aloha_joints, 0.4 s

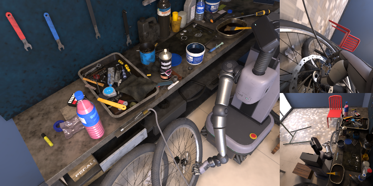R joints 68 -22 29 36 -133 -70 61, 580 16 296, 29 -82 -49, 94 33 0, 17, tips 14 18 91, 14 58 92, 5 38 52, -9 37 47. Torso joints 338. Camera 1097 304 1683, -37 -55 -74, -76 64 -10
[1.188, -0.383, 0.513, 0.635, -2.321, -1.223, 1.073, 0.21, 0.014, 0.018, 0.091, 0.014, 0.058, 0.092, 0.005, 0.038, 0.052, -0.009, 0.037, 0.047, 0.338]

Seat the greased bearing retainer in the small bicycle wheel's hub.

[1.272, -0.296, 0.478, 0.814, -2.352, -1.207, 1.175, 0.03, 0.012, 0.021, 0.089, 0.015, 0.051, 0.090, 0.005, 0.038, 0.053, -0.009, 0.037, 0.047, 0.338]
